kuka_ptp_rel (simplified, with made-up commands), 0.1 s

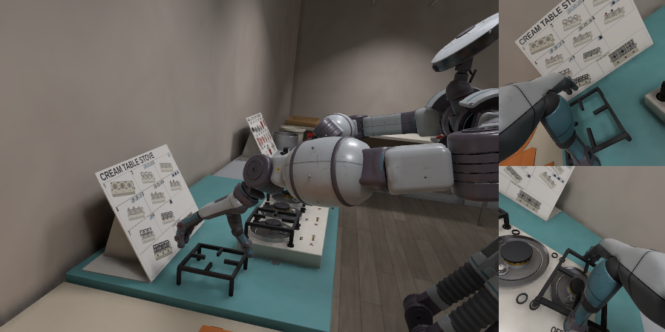R joints 99 46 -81 127 39 -87 79, 648 -85 110, 1 0 -100, 100 0 1, 119, tips 22 -23 147, 31 137 150, 6 136 152. L joints 121 74 -108 101 64 -43 40, 753 479 79, 1 0 -100, -100 0 -1, 119, tips 22 31 141, 30 -147 142, 5 -147 144. Torso joints 421. Base. Camera 480 1355 532, 22 -95 -24, -97 -24 8

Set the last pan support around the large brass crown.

R: PTP_REL {A1 0.00, A2 -0.07, A3 -0.01, A4 -0.08, A5 0.01, A6 -0.01, A7 -0.02}
L: PTP_REL {A1 -0.09, A2 -0.10, A3 0.02, A4 -0.25, A5 0.14, A6 0.11, A7 -0.16}
